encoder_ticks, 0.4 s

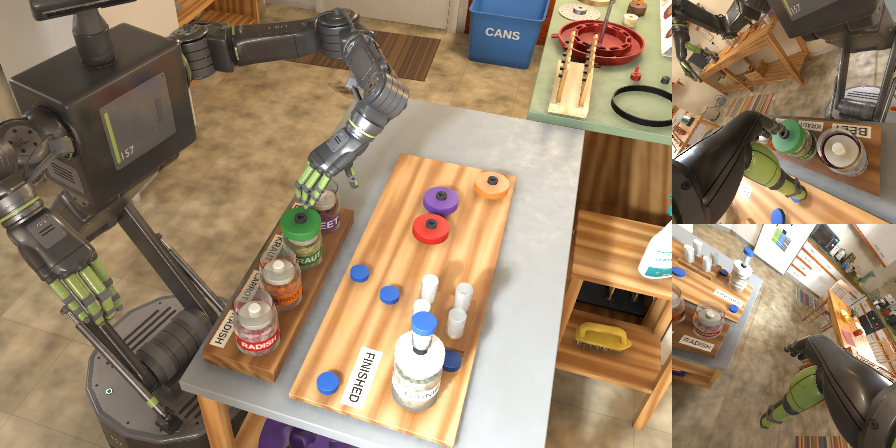R joints 52 83 -11 128 87 -98 39, 359 -351 281, 0 0 -100, 100 0 0, 96, tips 15 -12 123, 21 106 124, 4 106 125, -13 107 122, -28 104 102. L joints 99 39 -92 82 133 -86 -78, 454 130 183, -1 -1 -100, 53 85 -1, 93, tips 15 8 124, 21 -98 127, 4 -102 125, -12 -102 122, -28 -100 105. Torso joints 377. Base. Camera 1018 -668 991, -42 61 -68, 83 56 0
2643,2992,1922,3501,3041,938,2494,96,15,-12,123,21,106,124,4,106,125,-13,107,122,-28,104,102,3171,2487,1001,2985,3562,1068,1160,93,15,8,124,21,-98,127,4,-102,125,-12,-102,122,-28,-100,105,377,0,0,2048

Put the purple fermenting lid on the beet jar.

2642,2993,1922,3501,3041,939,2493,96,15,-12,123,21,106,124,4,106,125,-13,107,122,-28,104,102,3173,2625,963,3036,3503,1224,1340,94,15,8,124,21,-102,125,4,-103,125,-12,-103,121,-28,-102,104,377,0,0,2048
